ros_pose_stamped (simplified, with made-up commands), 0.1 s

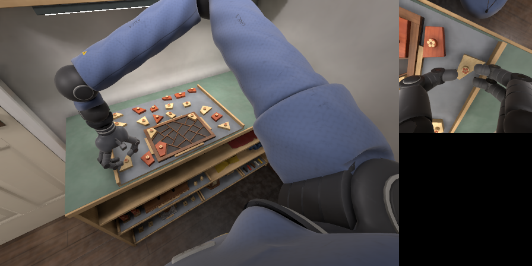R 611 38 879, 1 0 -100, -31 95 0, 30, tips 0 -27 158, 15 25 160, -15 25 160. Base. Camera 126 -45 1434, 59 -35 -73, -51 -86 0
pose: {position: {x: 0.6114, y: 0.0376, z: 0.8786}, orientation: {x: -0.156, y: 0.988, z: -0.002, w: 0.003}}
gripper: {position: 0.0296}
thumb: {thumb_x: 0.0000, thumb_y: -0.0267, thumb_z: 0.1584}
index: {index_x: 0.0152, index_y: 0.0253, index_z: 0.1599}
middle: {middle_x: -0.0152, middle_y: 0.0255, middle_z: 0.1596}
base: {forward: 0.0000, left: 0.0000, turn_left: 0.000}

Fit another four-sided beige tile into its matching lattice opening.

pose: {position: {x: 0.6118, y: 0.0375, z: 0.8755}, orientation: {x: -0.156, y: 0.988, z: -0.002, w: 0.003}}
gripper: {position: 0.0283}
thumb: {thumb_x: 0.0000, thumb_y: -0.0242, thumb_z: 0.1584}
index: {index_x: 0.0152, index_y: 0.0228, index_z: 0.1599}
middle: {middle_x: -0.0152, middle_y: 0.0234, middle_z: 0.1596}
base: {forward: 0.0000, left: -0.0001, turn_left: 0.000}
